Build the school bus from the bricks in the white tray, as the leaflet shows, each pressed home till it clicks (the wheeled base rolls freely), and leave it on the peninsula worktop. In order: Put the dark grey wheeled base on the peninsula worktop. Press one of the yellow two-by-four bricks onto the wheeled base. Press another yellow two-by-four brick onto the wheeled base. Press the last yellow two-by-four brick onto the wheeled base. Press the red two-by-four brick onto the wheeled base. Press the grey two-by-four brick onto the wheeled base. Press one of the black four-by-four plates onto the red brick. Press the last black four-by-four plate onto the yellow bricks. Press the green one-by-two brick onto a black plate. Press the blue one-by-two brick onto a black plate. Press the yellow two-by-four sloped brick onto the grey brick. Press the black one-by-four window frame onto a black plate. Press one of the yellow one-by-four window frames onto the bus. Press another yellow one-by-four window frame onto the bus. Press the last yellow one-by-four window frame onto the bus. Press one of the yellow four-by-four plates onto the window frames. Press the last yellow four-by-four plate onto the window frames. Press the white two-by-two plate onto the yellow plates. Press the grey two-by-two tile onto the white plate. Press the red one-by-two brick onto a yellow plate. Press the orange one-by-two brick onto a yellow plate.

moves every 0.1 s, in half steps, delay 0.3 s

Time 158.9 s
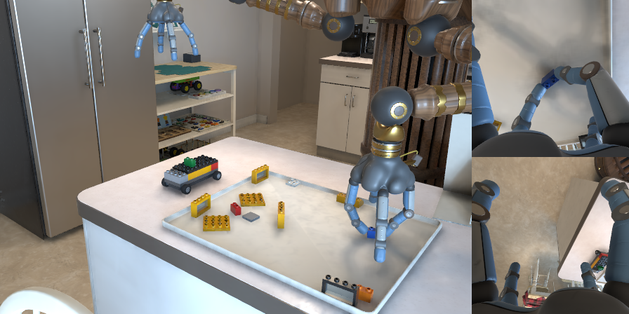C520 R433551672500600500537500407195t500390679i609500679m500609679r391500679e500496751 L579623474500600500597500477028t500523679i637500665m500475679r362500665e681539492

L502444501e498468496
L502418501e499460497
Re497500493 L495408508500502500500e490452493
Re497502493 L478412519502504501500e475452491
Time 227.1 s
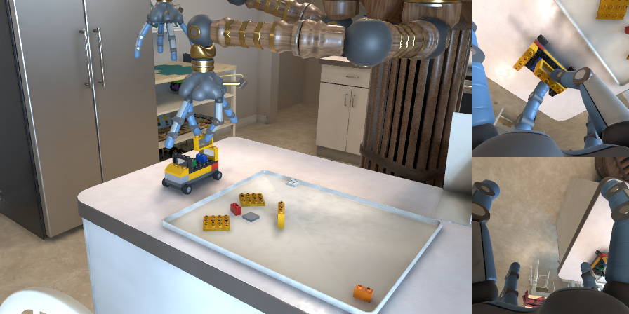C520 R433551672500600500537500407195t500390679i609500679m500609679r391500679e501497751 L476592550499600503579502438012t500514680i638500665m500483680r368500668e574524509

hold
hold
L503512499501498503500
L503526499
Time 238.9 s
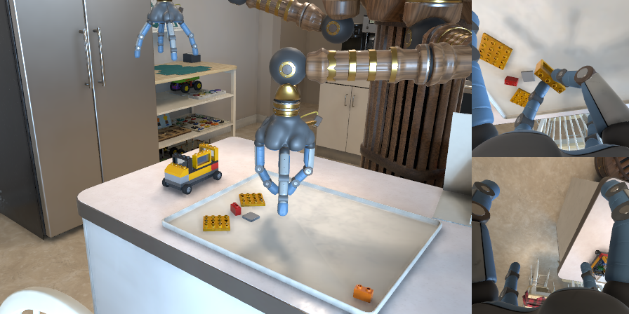C520 R433551672500600500537500407195t500390679i609500679m500609679r391500679e500496751 L526603490500600500600500491012t500516679i631500668m500484679r368500668e631528485

L432490575501518498500e413496517
L430498578498518499500e410506520
L433498578500518500500e413500524
L435500577500518500500
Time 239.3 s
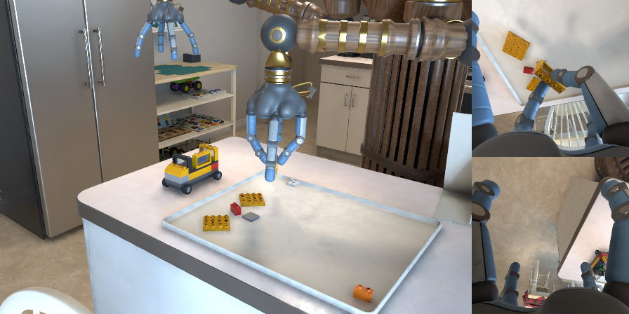C520 R433550672500600500537500407195t500390679i609500679m500609679r391500679e500496751 L520589498500600500599500484012t500516679i631500668m500484679r368500668e624520487

L434500576499518502500
L433500578499518502500e412506536
L434500576500518500500e411500542
L432500575500518500500e413502546
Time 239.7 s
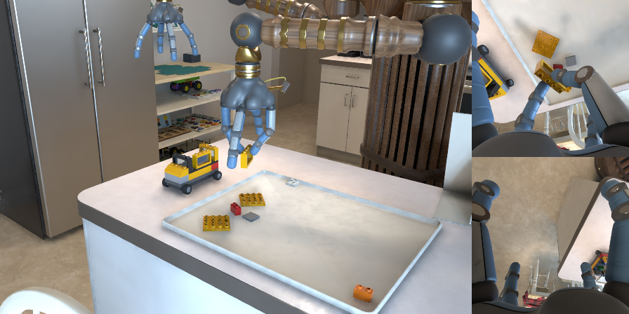C520 R433551672500600500537500407195t500390679i609500679m500609679r391500679e500497751 L504589515501600500596499471012t500516679i631500668m500484679r368500668e606520492

L432500575502518501500e419508548
L434500576501518503500e418508552
L434500576499518502500e416508560
L435500575499518502500e418506564
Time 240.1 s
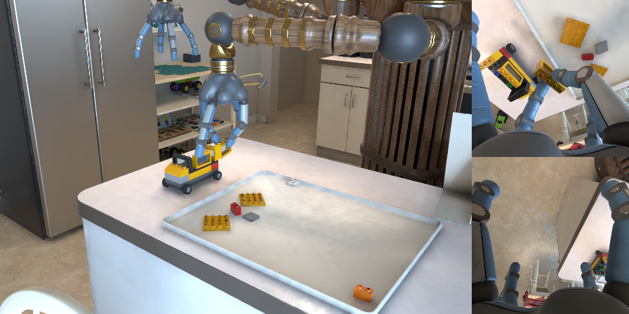C520 R433551672500600500537500407195t500390679i609500679m500609679r391500679e501497751 L491590530502600499591498459012t500516679i631500668m500484679r368500668e587520500

L439502572499516502500e428508563
L448506562499514502500e435510560
L467514540499510502500e456516543
L485516519501506503500e479512522
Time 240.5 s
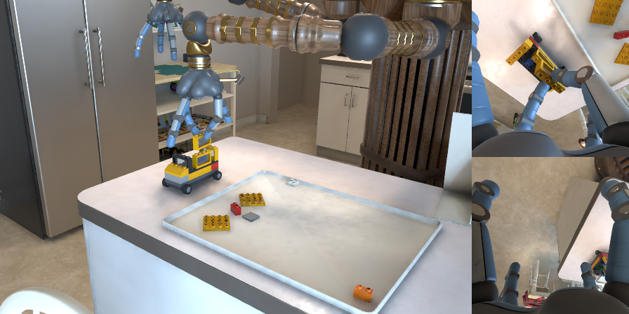C520 R433551672500600500537500407195t500390679i609500679m500609679r391500679e501496751 L473590549502600499584498445012t500516679i631500668m500484679r368500668e570521513

L497510505e488510511
hold
hold
hold
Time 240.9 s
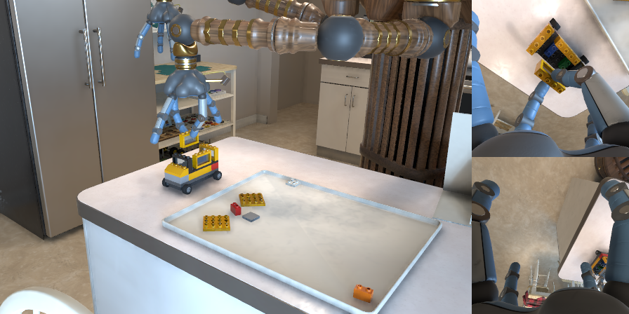C520 R433551673500600500537500407195t500390679i609500679m500609679r391500679e501496751 L465592559502600499579498439012t500516679i631500668m500484679r368500668e561523521

hold
hold
hold
hold
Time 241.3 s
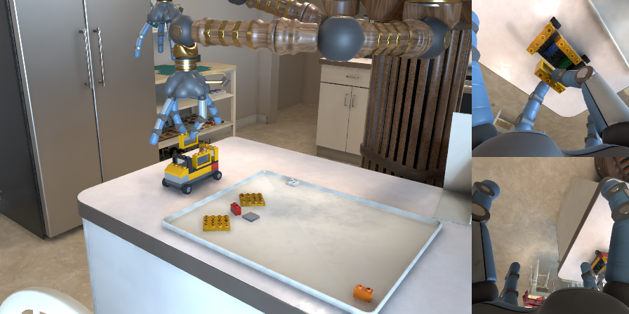C520 R433551672500600500537500407195t500390679i609500679m500609679r391500679e501496751 L464593559501600499579499439012t500516679i631500668m500484679r368500668e561523521

hold
L504498498
L505500496
L505500496
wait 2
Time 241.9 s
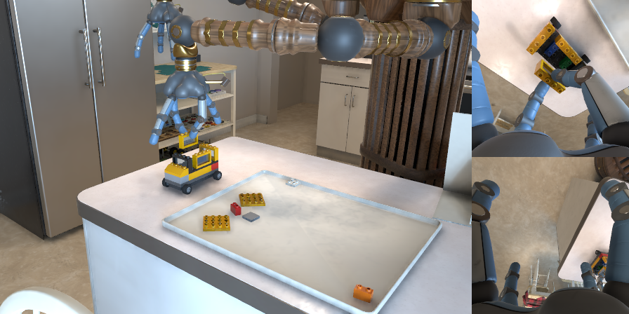C520 R433551672500600500537500407195t500390679i609500679m500609679r391500679e501496751 L464593559501600499579499439012t500516679i631500668m500484679r368500668e561523521

L506512499502500501500
L507526497
L506534499
L503534499501500503500
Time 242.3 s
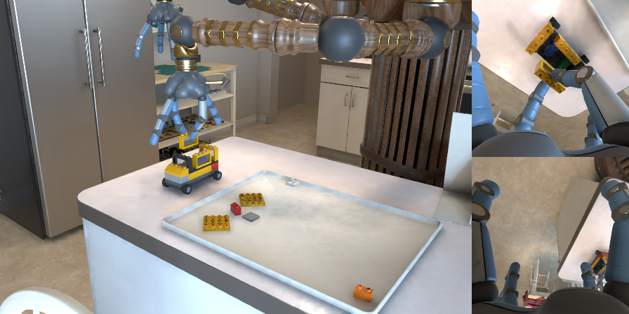C520 R433551672500600500537500407195t500390679i609500679m500609679r391500679e501496751 L464593558501600499579499439012t500516679i631500668m500484679r368500668e562523521

L504528498
L507520497
L506512499
L503506499
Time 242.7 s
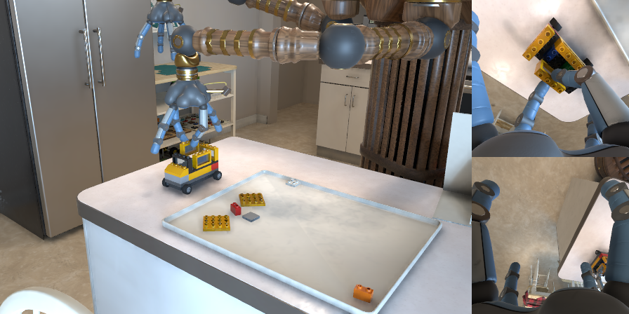C520 R433551672500600500537500407195t500390679i609500679m500609679r391500679e501496751 L465600558500600500579500439012t500516679i631500668m500484679r368500668e562528520

L503502499
hold
L503500499m501506497e490496508
L503502499
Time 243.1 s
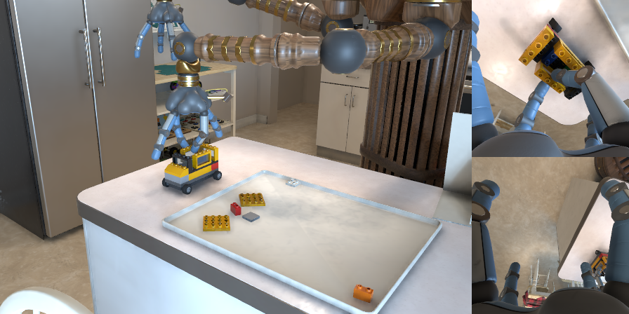C520 R433551672500600500537500407195t500390679i609500679m500609679r391500679e501496751 L465604558500600500579500439012t500516679i631500668m500484679r368500668e563530519

hold
hold
hold
hold
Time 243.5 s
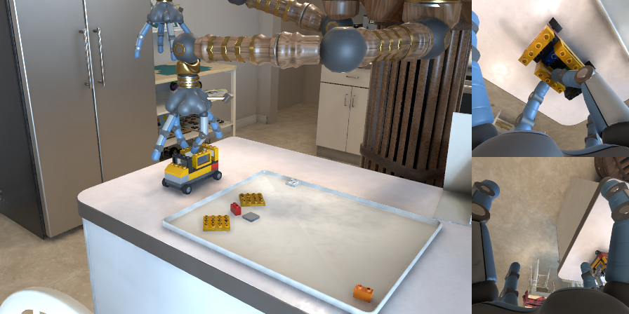C520 R433551672500600500537500407195t500390679i609500679m500609679r391500679e501496751 L465604558500600500579500439012t500516679i631500668m501485679r368500668e563529519

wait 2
Lt500490495i501500500m500516491
Lt500480488i499500501m500529480r502500501
Lt500471480i494500504m500541467r506500503
Li492500505m500541467r508500505
L503502499t500472480i492500505r508500505
L503508499i493500504r508500504
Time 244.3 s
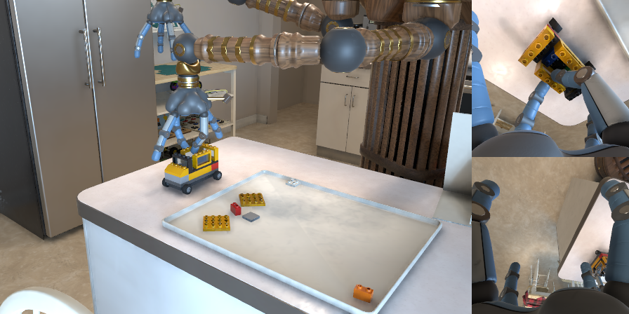C520 R433551672500600500537500407195t500390679i609500679m500609679r391500679e501496751 L465605558500600500579500439010t500515678i632500668m501486678r368500669e563529519

L503514499r507500503
L503518499i496500502r506500503
L503518499
L504516498
